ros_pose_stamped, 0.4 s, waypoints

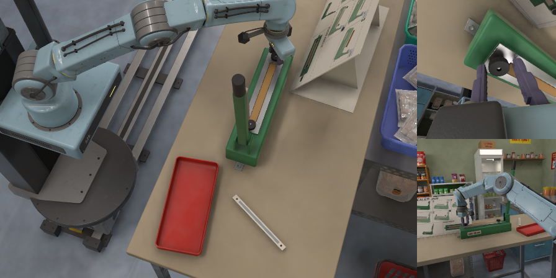R 647 320 93, 0 0 -100, 71 -70 0, 37. Base. Camera 823 -599 1329, -18 42 -89, 94 34 -3
pose: {position: {x: 0.6475, y: 0.3198, z: 0.0931}, orientation: {x: 0.923, y: 0.384, z: 0.001, w: 0.001}}
gripper: {position: 0.0366}
base: {forward: 0.0000, left: 0.0000, turn_left: 0.000}

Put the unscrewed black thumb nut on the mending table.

pose: {position: {x: 0.6627, y: 0.3246, z: 0.0922}, orientation: {x: 0.998, y: -0.058, z: 0.001, w: 0.001}}
base: {forward: 0.0000, left: 0.0001, turn_left: 0.000}
